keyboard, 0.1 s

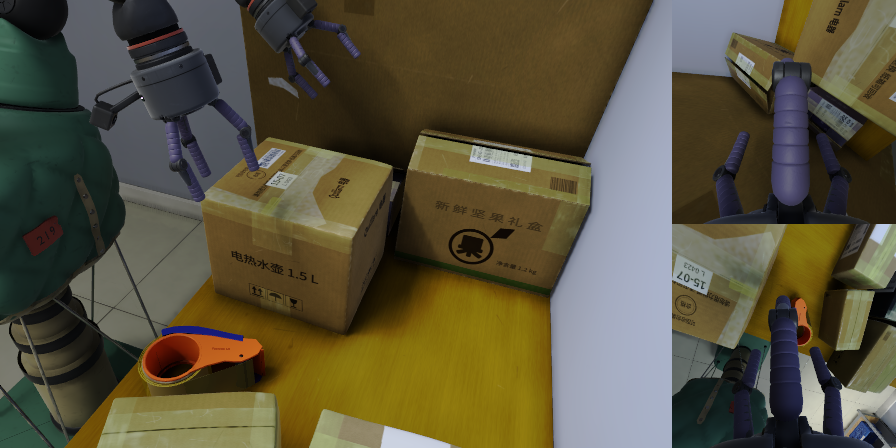R -135 306 500, 32 94 -11, 59 -29 -75, 77. L 8 269 754, 70 67 -25, -69 52 -51, 102. Camera 597, 3 60 80, 100 -4 0

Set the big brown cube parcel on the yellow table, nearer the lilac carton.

esc
